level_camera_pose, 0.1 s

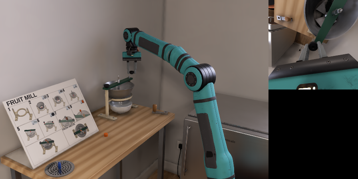R -11 459 1743, 0 100 0, -100 0 -7, 28. Camera 689, 0 31 95, 100 -1 0
R497615686500600500400500493028

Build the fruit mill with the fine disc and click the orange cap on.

R494615689500600500403500476000
